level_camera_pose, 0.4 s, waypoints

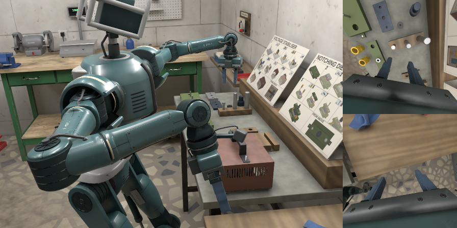R 94 470 621, 28 94 -19, 3 -21 -98, 80. L 269 485 1563, 0 100 0, 91 0 -41, 42. Base. Camera 1524, -2 38 92, 100 4 0
R524618405528594481503479402080 L567621641500600500591500459042 B500500500

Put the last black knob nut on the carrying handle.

R523618405 L571629663500600501600500503042
